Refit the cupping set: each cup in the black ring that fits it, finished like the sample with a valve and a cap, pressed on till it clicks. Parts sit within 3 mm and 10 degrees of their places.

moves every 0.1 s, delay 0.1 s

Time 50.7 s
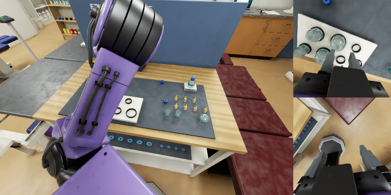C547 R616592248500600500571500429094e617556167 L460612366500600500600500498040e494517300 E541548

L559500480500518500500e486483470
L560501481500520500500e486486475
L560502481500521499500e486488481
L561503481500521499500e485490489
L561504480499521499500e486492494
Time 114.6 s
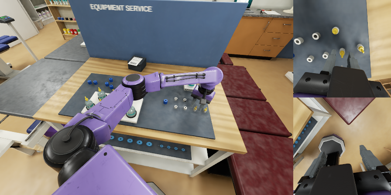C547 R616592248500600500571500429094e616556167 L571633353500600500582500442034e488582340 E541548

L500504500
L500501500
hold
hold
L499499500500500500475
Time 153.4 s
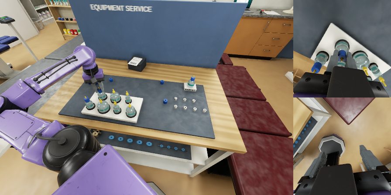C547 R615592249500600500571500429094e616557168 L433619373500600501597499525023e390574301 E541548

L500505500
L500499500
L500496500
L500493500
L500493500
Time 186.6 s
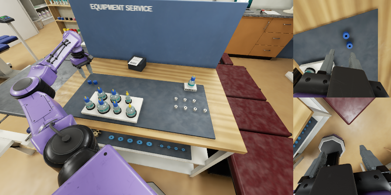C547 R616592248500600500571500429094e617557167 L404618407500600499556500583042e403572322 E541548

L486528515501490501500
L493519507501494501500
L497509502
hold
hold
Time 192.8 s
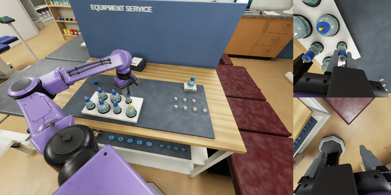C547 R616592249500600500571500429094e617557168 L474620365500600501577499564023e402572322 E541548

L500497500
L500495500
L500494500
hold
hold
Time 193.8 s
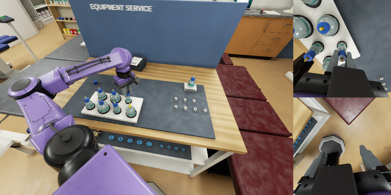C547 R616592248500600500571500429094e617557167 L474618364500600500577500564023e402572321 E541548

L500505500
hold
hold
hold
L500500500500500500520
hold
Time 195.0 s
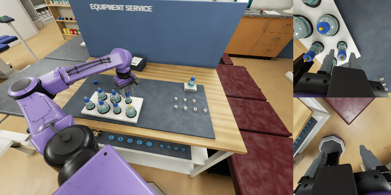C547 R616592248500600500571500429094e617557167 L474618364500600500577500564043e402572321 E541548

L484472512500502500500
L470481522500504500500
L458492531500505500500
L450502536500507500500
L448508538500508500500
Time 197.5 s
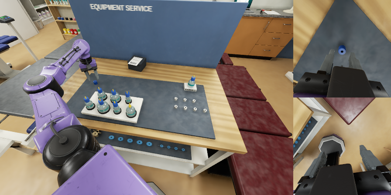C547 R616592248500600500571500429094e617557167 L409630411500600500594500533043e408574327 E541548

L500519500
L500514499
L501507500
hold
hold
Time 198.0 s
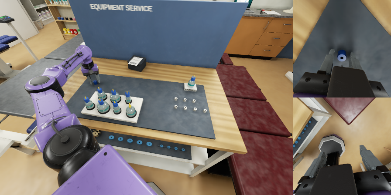C547 R616592248500600500571500429094e617557167 L409637411500600500594500533043e408575328 E541548

hold
L500500500500500500460
L499500499500500500460
L500500499500500500477
hold
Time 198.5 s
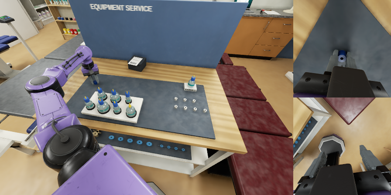C547 R616592248500600500571500429094e617557167 L409638411500600500594500533024e409575328 E541548

L500498500
L500492500
L500484500
L502472499
L505462495
L514455487500501500500
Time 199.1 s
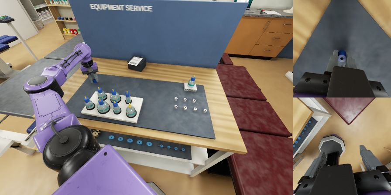C547 R616592248500600500571500429094e617557167 L409633411500600500594500533024e408575327 E541548

L524455477500502500500
L533462467
L539470461499502500500
L542479458499502500500
L544485457499503499500
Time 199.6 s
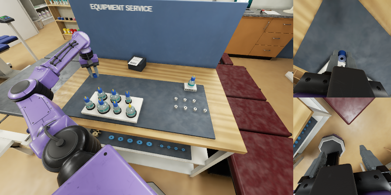C547 R616592248500600500571500429094e617557167 L420615401499600501595500532024e401574320 E541548

L546489456499503499500
L546490455498503499500
L546489455
L546489455498502499500
L546490455499503500500
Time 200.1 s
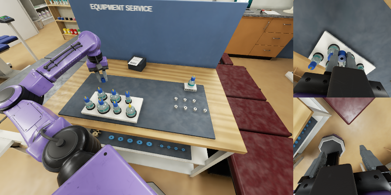C547 R616592248500600500571500429094e617557167 L440608381500600501596500528024e396574312 E541548

L546490455499503500500
L546490455499503499500
L546490455
L547492454499502499500
L546494455499502500500
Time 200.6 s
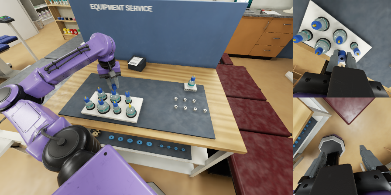C547 R616592248500600500571500429094e617557167 L461603361500600501597500524024e396573313 E541548

L542500458499503500500
L537506464
L526512475
L515514485
L506511493
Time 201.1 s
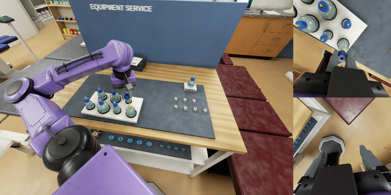C547 R616592248500600500571500429094e616557167 L478604344499600501598500521024e401572320 E541548

hold
hold
hold
L500507500
L500516500
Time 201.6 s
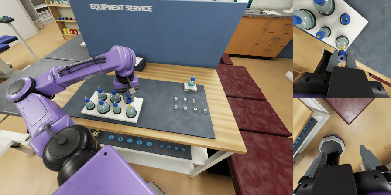C547 R616592248500600500571500429094e617557167 L480607343500600501598500521024e402572320 E541548

L499523500
L499525500
L499523500
L500519499
L500515500
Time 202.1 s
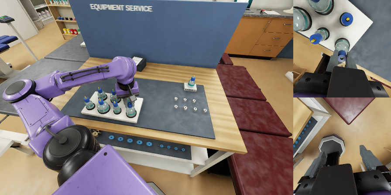C547 R616592248500600500571500429094e617557167 L480617343500600500598500521024e400573319 E541548

L500512500
L500511500
L500512500
L500513500
L500510500
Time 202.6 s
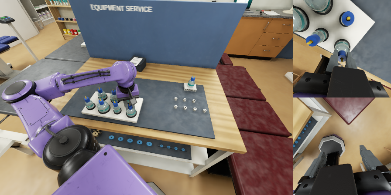C547 R616592249500600500571500429094e617557168 L480620343500600502598499521024e400573319 E541548

L500504500
L500497500
L500494500
L500491500
hold
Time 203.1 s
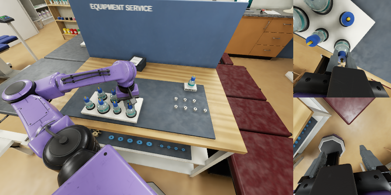C547 R616592248500600500571500429094e617557166 L480619342500600501598500521023e400573318 E541548

hold
hold
hold
L500503500
L500505500
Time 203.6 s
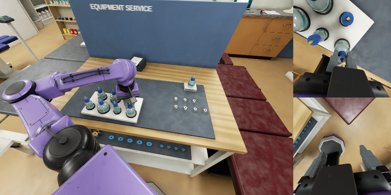C547 R616592248500600500571500429094e617557167 L480618342500600501598500521023e400573318 E541548

hold
L500502500
hold
hold
L500500500500500500537
hold
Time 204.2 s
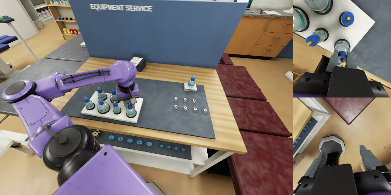C547 R616592248500600500571500429094e617557167 L480619343500600501598500521023e400573318 E541548

hold
hold
L500495500
L500485500
L500472500
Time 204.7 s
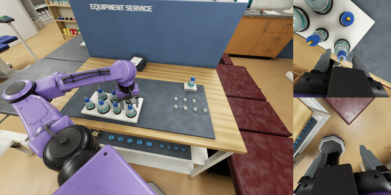C547 R616592248500600500571500429094e617557167 L480619343500600500598500521060e400573318 E541548

L500460500
L500452500
L500449500
L500454500
L500466500
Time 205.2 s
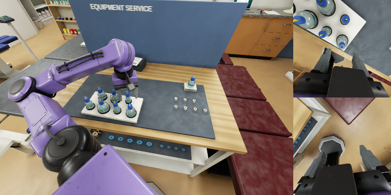C547 R616592248500600500571500429094e617557167 L480599343500600501598500521060e402572321 E541548

L500480500
hold
hold
L500500500
hold
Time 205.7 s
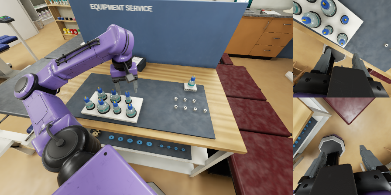C547 R616592248500600500571500429094e617557167 L480592343500600501598500521060e405571324 E541548

hold
hold
hold
hold
hold
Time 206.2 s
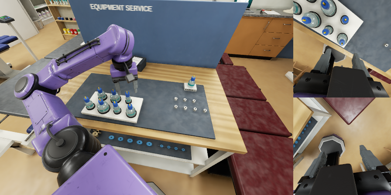C547 R616592248500600500571500429094e617557167 L480592343500600500598500521060e405571324 E541548

hold
hold
hold
hold
hold
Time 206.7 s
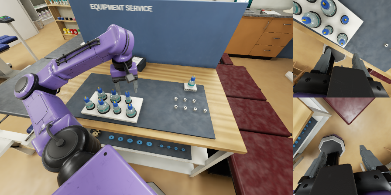C547 R616592248500600500571500429094e617557167 L480592343500600500598500521060e405571324 E541548

done
